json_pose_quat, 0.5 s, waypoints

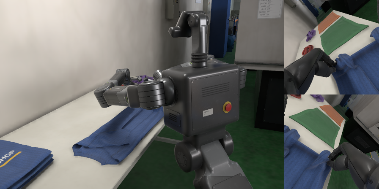R 467 -115 860, 1 0 -100, 61 -79 1, 0, tips 16 38 125, 21 54 126, 6 52 127, -13 47 122, -28 49 109. L 636 14 859, 1 0 -100, -61 79 -1, 1, tips 14 -36 125, 21 -52 126, 3 -51 127, -13 -47 121, -27 -49 110. Base. Camera -695 643 1405, 84 -43 -33, -47 -88 -3
{"right": {"position": [0.467, -0.115, 0.860], "rotation": [0.003, 0.946, 0.324, 0.002], "gripper": 0.000, "thumb": [0.016, 0.038, 0.125], "index": [0.021, 0.054, 0.126], "middle": [0.006, 0.052, 0.127], "ring": [-0.013, 0.047, 0.122], "little": [-0.028, 0.049, 0.109]}, "left": {"position": [0.636, 0.014, 0.859], "rotation": [0.003, -0.325, 0.946, -0.002], "gripper": 0.001, "thumb": [0.014, -0.036, 0.125], "index": [0.021, -0.052, 0.126], "middle": [0.003, -0.051, 0.127], "ring": [-0.013, -0.047, 0.121], "little": [-0.027, -0.049, 0.110]}, "base": [0.000, 0.000, 0.000]}

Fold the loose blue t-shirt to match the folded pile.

{"right": {"position": [0.443, -0.078, 0.919], "rotation": [-0.001, 0.946, 0.325, -0.001], "thumb": [0.021, 0.081, 0.100], "index": [0.019, 0.029, 0.114], "middle": [0.005, 0.035, 0.118], "little": [-0.028, 0.050, 0.109]}, "left": {"position": [0.610, 0.051, 0.918], "rotation": [-0.001, -0.325, 0.946, -0.003], "gripper": 0.000, "thumb": [0.021, -0.079, 0.100], "index": [0.018, -0.025, 0.113], "middle": [0.005, -0.037, 0.119]}}
